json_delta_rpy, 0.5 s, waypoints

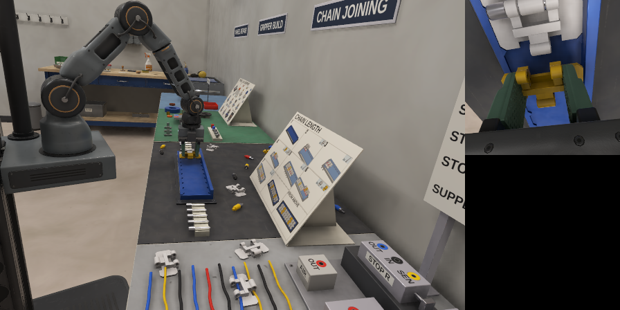R 477 -3 64, 0 0 -100, 94 -35 0, 42. Base. Camera 7 -1018 456, 52 79 -33, 85 -52 8

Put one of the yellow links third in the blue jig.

{"arm": {"position": {"x": 2.7, "y": 0.3, "z": -12.1}, "rotation": {"roll": 0.1, "pitch": -0.6, "yaw": -0.5}, "grip": 0.34}}
